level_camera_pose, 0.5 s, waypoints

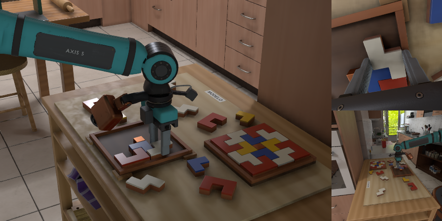R -18 658 1055, 0 100 0, 48 0 -88, 50. Camera 704, 0 47 88, 100 0 0
R496664514500600500548500412050

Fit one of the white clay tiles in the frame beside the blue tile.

R495666514500600500548500412065
